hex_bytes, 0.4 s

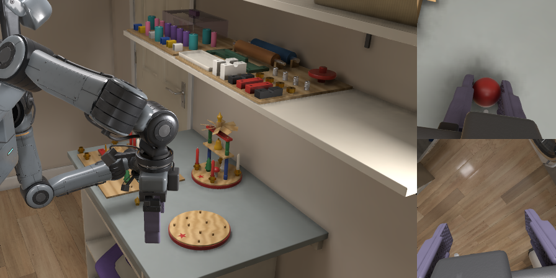R -85 540 801, 0 100 0, 1 0 -100, 94. L -179 1011 1681, 37 90 23, 54 0 -84, 33. Base. Camera 1043, 2 41 91, 100 -4 0

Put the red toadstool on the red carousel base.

8008008008008008000008217FE7C5800800800AFE800800800
